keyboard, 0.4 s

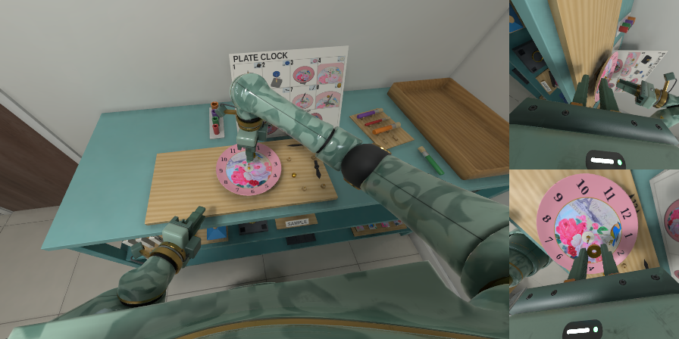R -10 466 380, 1 100 0, 20 0 98, 25. L -147 503 192, 25 44 86, 14 -90 42, 20. Base. Head -8 56. Camera 581, 0 83 56, 100 0 0

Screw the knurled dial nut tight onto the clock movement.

R> a6 f12 s5 q5 x6
